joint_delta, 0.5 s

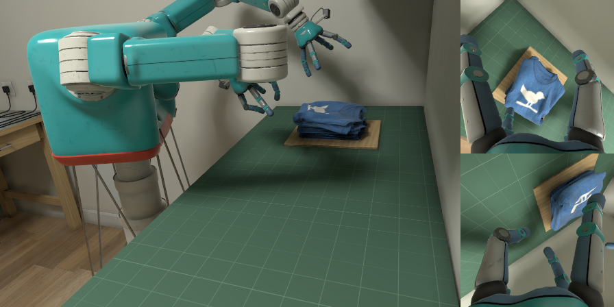R joints 87 27 -73 125 50 -101 113, 401 -13 152, 62 8 -78, 79 -6 61, 36, tips 0 -25 123, 90 0 114, 0 25 123, -96 0 109. L joints 112 54 -103 95 -95 50 41, 606 157 221, 55 -14 -82, 70 -44 55, 126, tips 0 73 123, 96 0 108, 0 -72 123, -96 0 109. Torso joints 377. Base. Camera 305 -949 393, -2 93 -37, 99 -2 -11

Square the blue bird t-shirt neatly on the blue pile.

R506525505483520542417524t500488500i504500497m500512500r500500500 L493489506474528514519474t500484500i499500501m500518501r500500500 B500500500
